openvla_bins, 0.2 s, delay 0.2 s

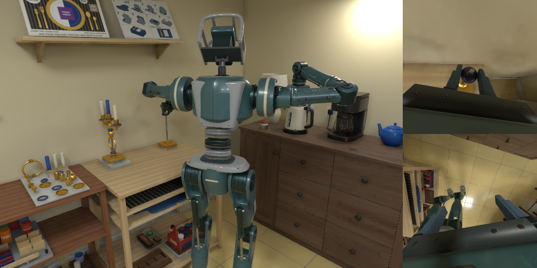R 510 -140 1452, 1 96 29, 93 9 -35, 110. L -273 -158 2075, -34 51 79, 87 -16 47, 35. Base. Camera 696, -2 -96 -28

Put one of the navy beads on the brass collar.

128 128 128 128 128 128 255 128 160 138 128 128 128 57 128 128 128
